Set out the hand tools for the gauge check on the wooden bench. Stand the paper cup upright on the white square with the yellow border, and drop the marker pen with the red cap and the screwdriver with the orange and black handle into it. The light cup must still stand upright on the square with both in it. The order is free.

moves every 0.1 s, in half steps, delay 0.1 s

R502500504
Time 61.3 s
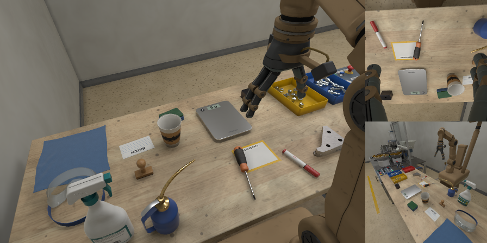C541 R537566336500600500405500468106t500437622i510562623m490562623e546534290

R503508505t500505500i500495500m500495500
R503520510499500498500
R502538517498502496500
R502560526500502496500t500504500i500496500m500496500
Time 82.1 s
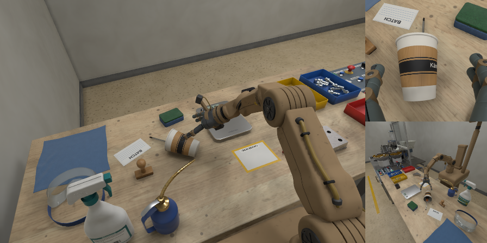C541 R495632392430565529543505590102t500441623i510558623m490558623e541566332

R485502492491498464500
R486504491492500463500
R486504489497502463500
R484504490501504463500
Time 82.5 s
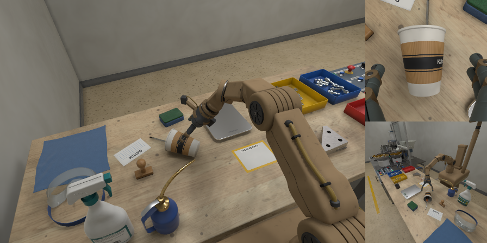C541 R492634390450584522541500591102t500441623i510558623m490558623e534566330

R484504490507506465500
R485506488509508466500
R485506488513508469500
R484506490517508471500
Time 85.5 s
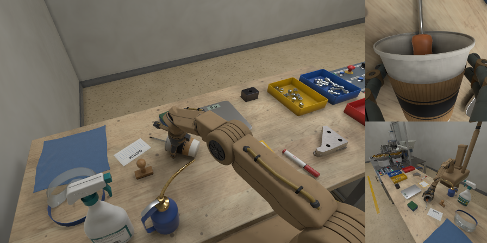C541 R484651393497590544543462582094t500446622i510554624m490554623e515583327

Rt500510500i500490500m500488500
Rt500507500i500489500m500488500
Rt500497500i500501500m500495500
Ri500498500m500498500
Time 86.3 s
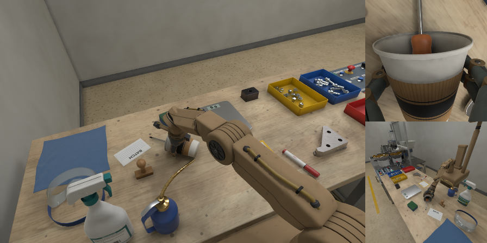C541 R484651393497590544543462582073t500454623i510543623m490540623e515583327

hold
Rt500509500
hold
R505492497t500507500m500493500
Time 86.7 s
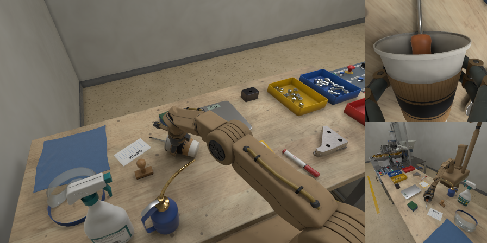C541 R484651393497590544543461582070t500455623i510541623m490538623e515583327

R509484495i500493500
R516468492496500500500
R525456487490500503500i500495500
R537450485480498510500
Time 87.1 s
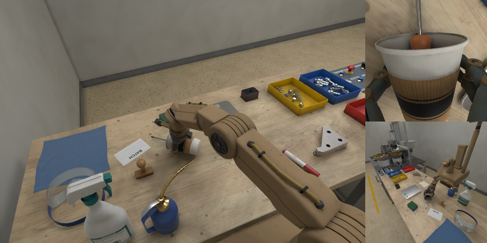C541 R486646391497591542543464583068t500456622i510540623m490537623e516578326

R546450485472498516500m500495500
R550458488473496523500
R551468490476494528500
R552478491481496532500
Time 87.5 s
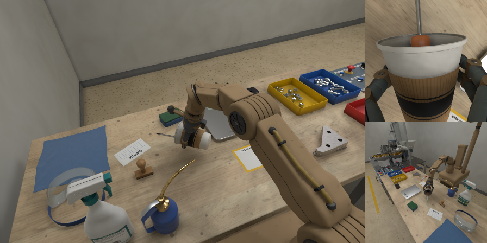C541 R495637388483595525544485589067t500456622i510539623m490537623e525567327

R550486492486498534500
R549492495492498536500
R547496496496498536500t500508500i500492499m500492499
R545500495499500537500
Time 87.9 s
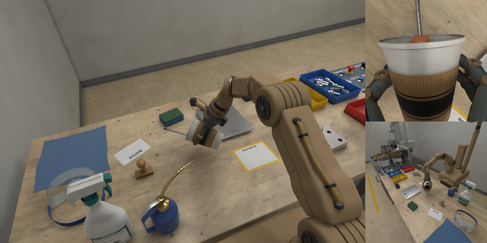C541 R505634386458589516543505590067t500457622i510539623m490536623e537562329

R545502495500502536500
R543502496505504536500
R541502497508506537500
R538502496510508533500
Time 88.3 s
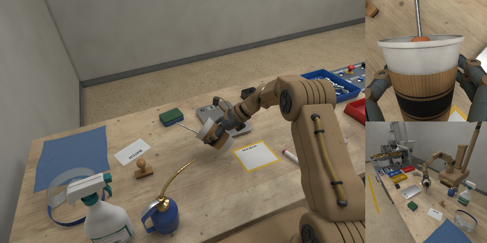C541 R514634385435574519542515589065t500457622i510538623m490535623e548562330

R537504494512508532500
R537504494514510531500
R537502497516512530500
R537502497519514528500
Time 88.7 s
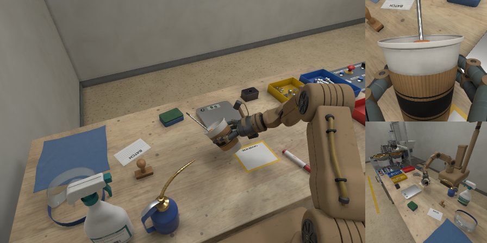C541 R522634384421553530545517588065t500457622i510538623m490535623e558565331

R536504495520516526500
R535504493519518524500
R535504493521518523500
R534504496522520520500
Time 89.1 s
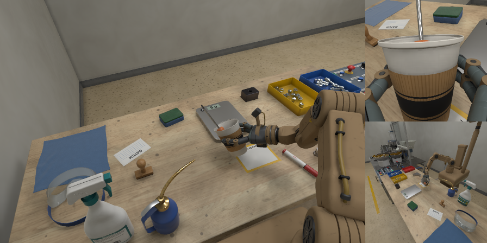C541 R530634383418531547553514583064t500457622i510537623m490535623e566570331

R534504496523522518500
R533504494522524516500
R533504494523526513500
R533504494521528510500
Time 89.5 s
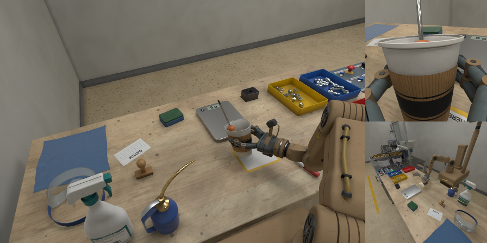C541 R537635382425511565566508575064t500457622i510537623m490535623e572577330

R533506494520530508500
R533506494519530506500
R533506494515528503500
R536508495510522502500
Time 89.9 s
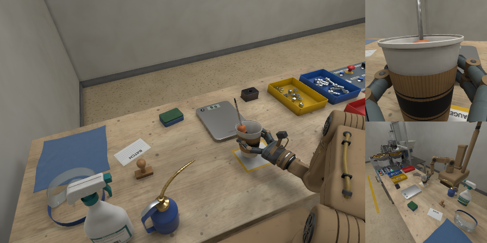C541 R545636381441497581581502559064t500457622i510537623m490535623e575584330

R536510495506514499500
R528508497
R520506499
R509504500
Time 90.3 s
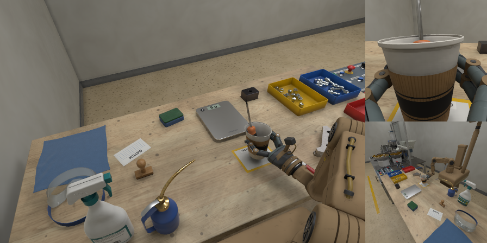C541 R552637380449493586586500551064t500457622i510537623m490535623e579588329

R503502501
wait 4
R498500501
hold
hold
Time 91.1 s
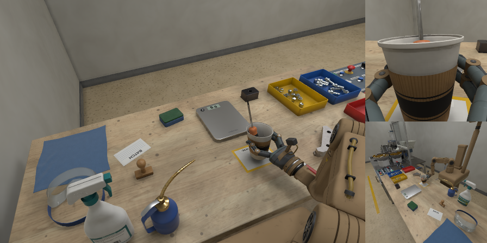C541 R553638380449494586586500552064t500457622i510537623m490535623e580588328

hold
R498502505
R498506510501500502500
R497510513
R497512513
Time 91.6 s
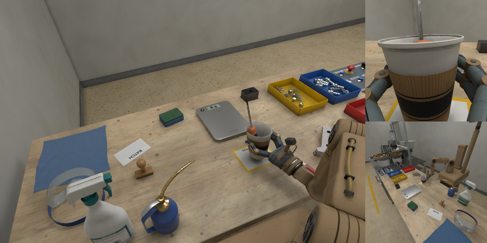C541 R552638381448493585586500552064t500457622i510537623m490535623e579589329

R498512510
R498510505
R500508500
R504506495
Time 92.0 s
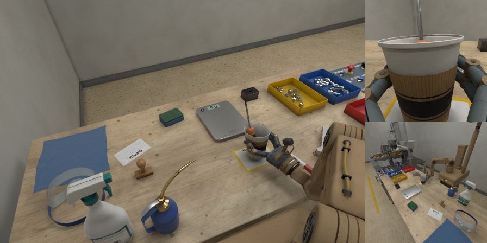C541 R552641383449493585586500552064t500457622i510537623m490535623e578592329

R505504493
R503504494
R504504495
R504504495
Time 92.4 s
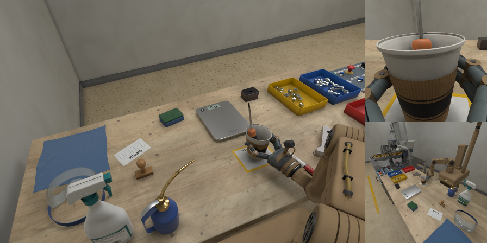C541 R553642382449493585586500552064t500457622i510537623m490535623e579593329

Rt500508500i500495500m500495500
hold
hold
Rt500504500i500497500m500497500
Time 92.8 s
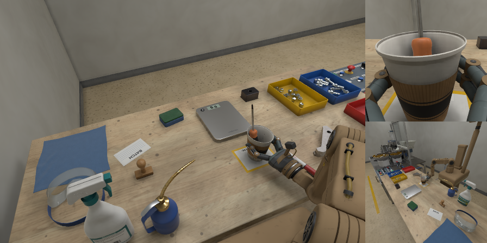C541 R553642381449493586586500551064t500458622i510537623m490535623e580593328

Rt500499500i500499500m500499500
Ri500501500m500501500
Rt500498500i500501500m500502500
Rt500498500i500502500m500502500
R502500499t500497500i500503500m500503500
Rt500492500i500510500m500511500
R501500502t500488500i500514500m500516500
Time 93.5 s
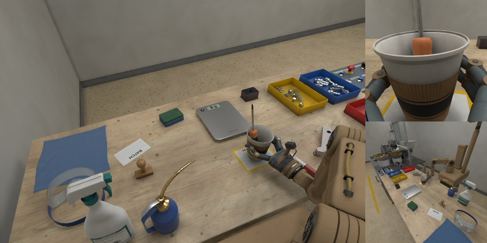C541 R553642381449493585586500552072t500453622i510541623m490538623e580593328

Ri500515500m500517500
Rt500493500
hold
Rt500499500
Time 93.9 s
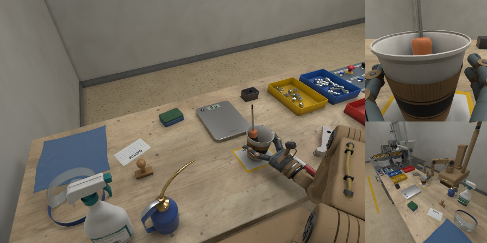C541 R553642381449493585586500552100t500442622i510556623m490556623e580593328

Rt500501500
hold
hold
hold
R506494490t500497500i500503500m500503500
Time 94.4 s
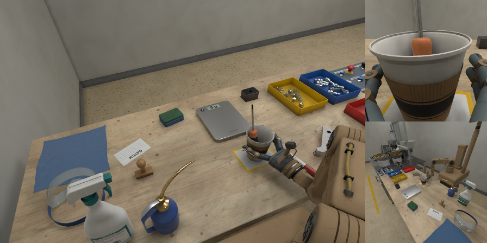C541 R553642381449493585586500552100t500442622i510557623m490556623e580593328

R513484477
R524474463
R530468453496500497500
R527470461486498491500
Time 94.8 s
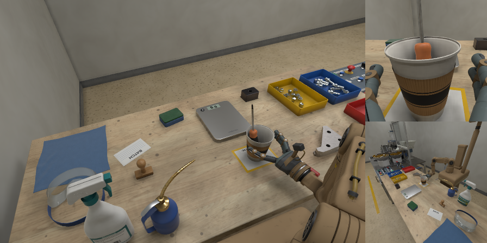C541 R557638374449494586586500551106t500439622i510560623m490560623e584589325

R522478473477498485500
R519484481471498483500
R519488488468498483500
R519492493468500483500
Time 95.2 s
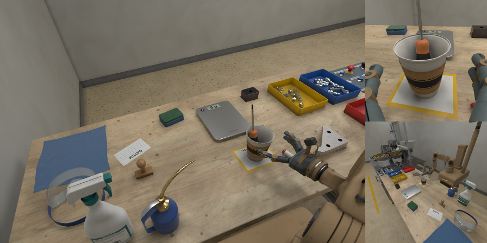C541 R562634368449515584585500552106t500439622i510560623m490560623e588574318

R520494494468500483500
R522496500468498483500
R522498504468500483500
R522502507468500483500
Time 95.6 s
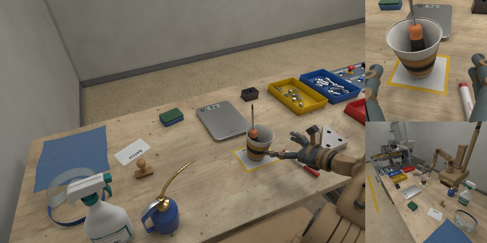C541 R567633367452541577585501552106t500439622i510560623m490560623e583560313

R521504510468500483500
R520506512468500483500
R518506513468500483500
R517506516468500483500
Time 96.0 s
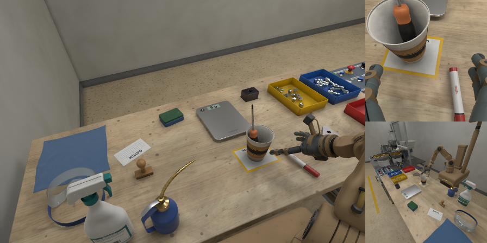C541 R571634368459565564585502552106t500439622i510560623m490560623e577553312

R515508517468500483500
R515508517468500483500
R515508517470500482500
R515510517470502482500
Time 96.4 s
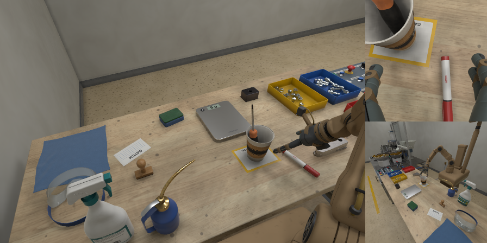C541 R575636371469583546585503552106t500439622i510560623m490560623e572551314

R515510517468502483500
R515510517468500483500
R515510517470500482500
R515510517471500483500
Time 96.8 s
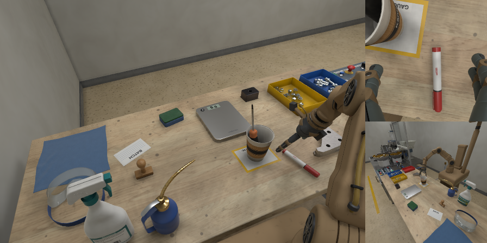C541 R579639375481595526585503552106t500439622i510560623m490560623e569555320

R515510515471500483500
R513508511477500487500
R509504509486502489500
R505502506489500492500
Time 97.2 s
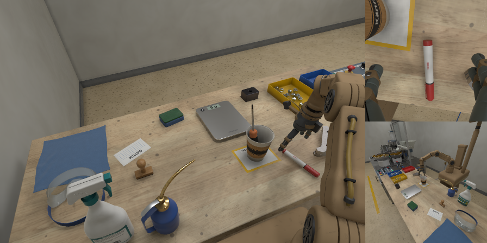C541 R582641377491599507586504551106t500439622i510560623m490560623e568564327

R504502503493500495500
R503502501
hold
hold
R499510503t500507500i500494500m500495500
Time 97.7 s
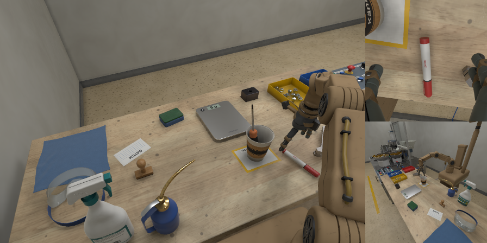C541 R582641377495600503586503550106t500439622i510560623m490560623e567567329

R498522501t500513500i500488500m500489500
R498534501500498500500t500512500i500488500m500489500
R498544501t500509500i500488500m500489500
R497544499t500506500i500488500m500489500
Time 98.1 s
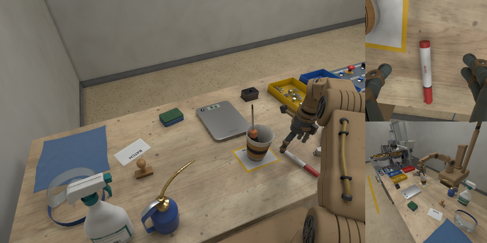C541 R582647378495600503586503551083t500451622i510549623m490549623e567569330

R497540499i500488500m500489500
R498532501t500505500i500488500m500489500
R498522501500498500500t500506500i500488500m500489500
R500514500t500508500i500495500m500490500
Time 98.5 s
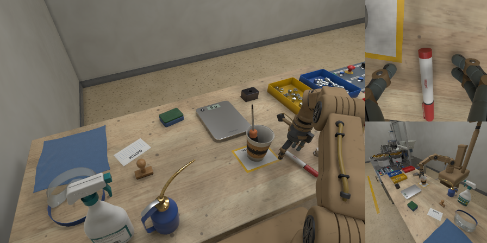C541 R582655377495600503586503551065t500457622i510535623m490537623e568574331

R500510500t500509500i500495500m500495500
R500506500t500509500i500497500m500496500
Rt500508500
Rt500501499i500495499m500495499
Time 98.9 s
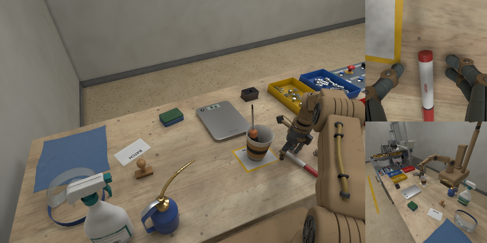C541 R582657377495600503585503552049t500467622i510529623m490530623e568575332

Rt500506499i500492499m500491499
Rt500507498i500489498m500487498
R498500501498500492500t500512498i500488498m500486498
R498500501495500487500t500512497i500488497m500487497
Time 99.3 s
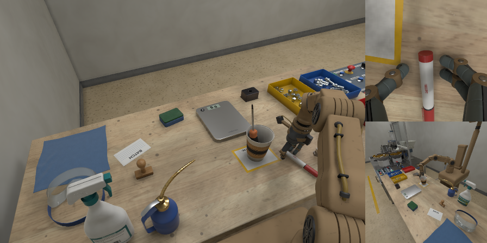C541 R581657377495600503585503552033t500473621i510521622m490521622e568575332

R499500503497500490500t500511498i500489498m500489498
Rt500499502i500501502m500501502
Rt500499503i500501503m500501503
Rt500498502i500504502m500503502
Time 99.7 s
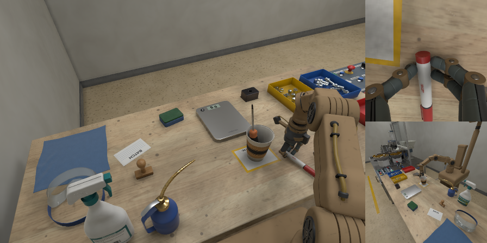C541 R581657377501600501585498552017t500481621i510513621m490513622e565575332

Rt500507498i500496499m500495499
Rt500514495i500490496m500490496
Rt500503501i500497501m500496501
Rt500498501i500502501m500500501
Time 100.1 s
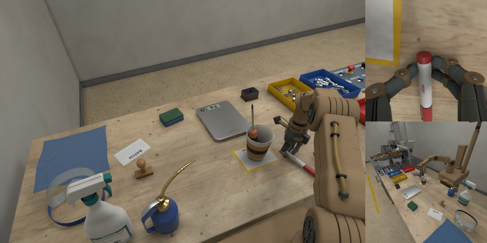C541 R581657377501600501585498552013t500485620i510512622m490511622e565575332

Rt500504499i500497499m500496499
R500490500t500511496i500493497m500492496
R500476500t500513494i500491496m500491495
R502458499507500505500t500513495i500490497m500489496
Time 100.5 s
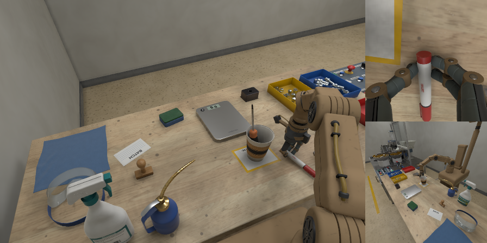C541 R581655377501600501585498552012t500485621i510512622m490511623e565574332

R502444499515498512500
R501436497521496519500m500489496
R503430496524496521500
R504428498527496522500
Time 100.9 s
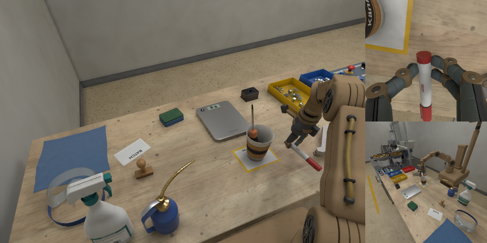C541 R581642377491599514585500553012t500485621i510511622m490511623e567564327

R504428498527496522500
R502428499527496522500
R502428499528496524500
R502428499528496524500
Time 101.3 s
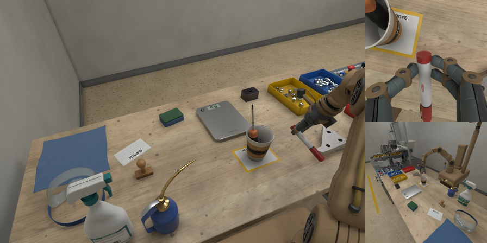C541 R581626377475591534583502556012t500485621i510511622m490511623e570553318

R501428497528496524500
R497430495526496525500
R493432490527496522500
R486436482527496522500
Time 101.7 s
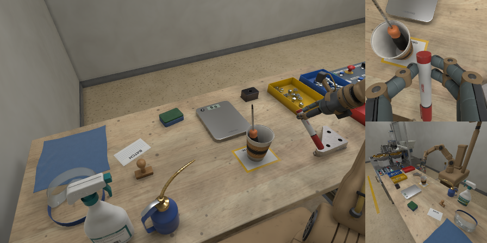C541 R581609376459575551581504559012t500485621i510511623m490511623e572548310

R479440473528494524500
R472450463528494524500
R465460455528494524500
R460474449526494525500
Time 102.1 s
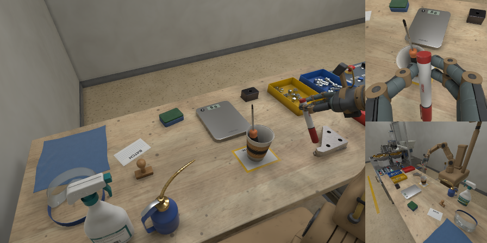C541 R576596369446555564578504562012t500485621i510511623m490511623e571543302

R455486444526494525500
R450494447526494525500
R446500456526492525500
R454510490525492523500
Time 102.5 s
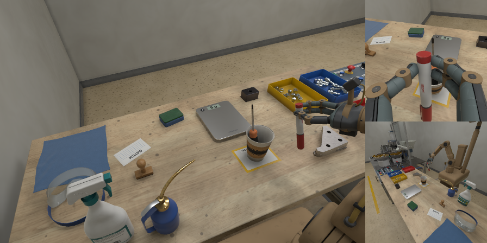C541 R566592357437529572576503565012t500485621i510511623m490511623e569540295

R469520532525494523500
R485524555524494521500
R499524559524496519500
R503520550520496517500
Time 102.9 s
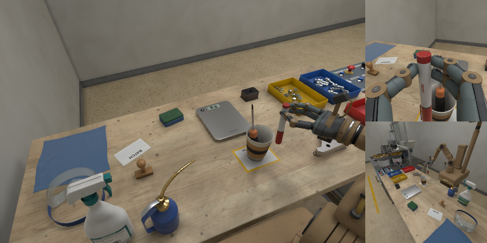C541 R560595364431504572573502569012t500485621i510511623m490511623e576546303

R503516541514496513500
R502510530509498509500
R502508521507500505500t500513495i500492497
R502506512505500504500
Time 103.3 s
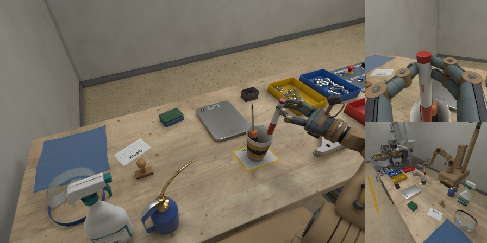C541 R561598372430490571571501571012t500485621i510511623m490511623e581557312

R500502504
hold
hold
R502508499
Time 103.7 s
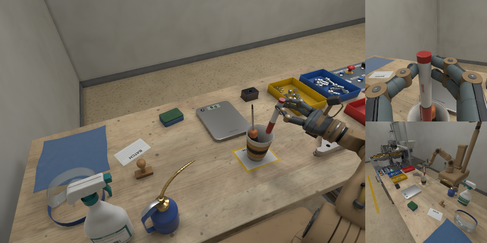C541 R561598373430488571571501571012t500485621i510511623m490511623e582559314

R505520497
R508532498
R504544500
R501556502501500497500
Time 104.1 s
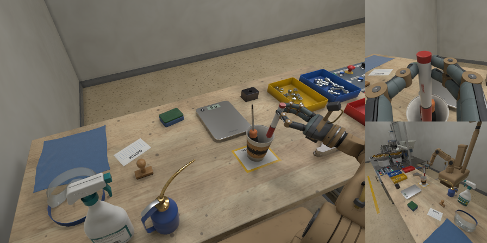C541 R562604372430488571571501570012t500485621i510511623m490511623e584562315

R497562504
R494562505
R494560505
R496550505
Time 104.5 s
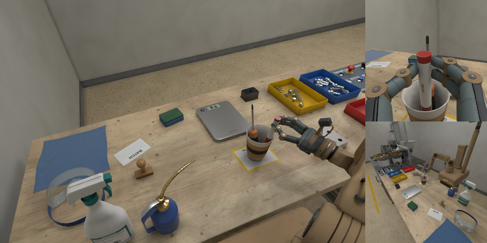C541 R562617373430488570571500571012t500485621i510511623m490511623e587573318

R497540504
R497530504
R497522504
R499514503
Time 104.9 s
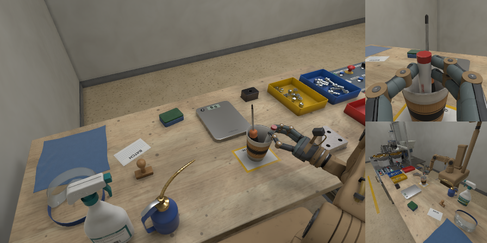C541 R561625373430488570571500571012t500485621i510511623m490511623e588581320

R499510503
hold
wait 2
Rt500507498i500496499m500494498
Rt500499500i500499500m500499500
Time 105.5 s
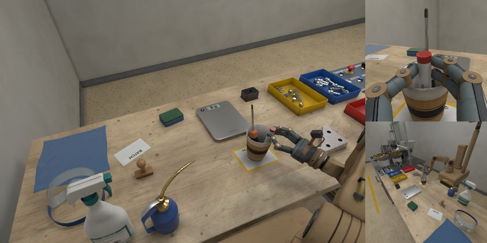C541 R561627373430489570571500570012t500485621i510511623m490511623e588583321

Ri500501500m500501500
Rt500499500i500502500m500502500
Rt500499500i500503500m500503500
Rt500498500i500503500m500503500
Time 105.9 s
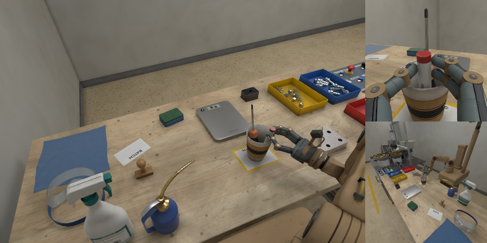C541 R561627373430489570571500570016t500483622i510513623m490513623e588583321

Rt500491500i500510500m500511500
Ri500510500
Rt500494500m500509500
hold
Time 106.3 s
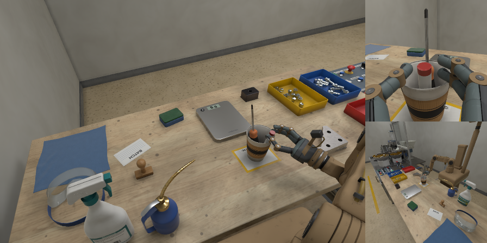C541 R561627373430489570571500570032t500475622i510522623m490522623e588583321

Ri500502500
hold
R505496497
R512486489
R519472481497500499500
